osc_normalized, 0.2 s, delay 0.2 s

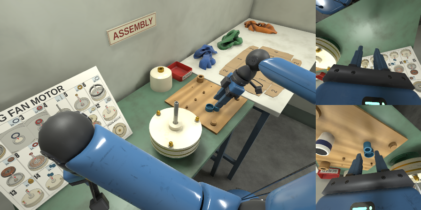R 422 -203 65, 33 26 -91, -61 79 0, 37. L 440 340 176, 13 -7 -99, 50 87 0, 34. Base. Camera 198 372 618, 51 -49 -71, -72 -70 -3

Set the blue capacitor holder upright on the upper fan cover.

[-0.002, 0.006, -0.102, -0.013, -0.006, 0.015, 0.20, 0.000, 0.000, 0.000, 0.000, 0.000, 0.000, 0.28, 0.000, 0.000, 0.000]
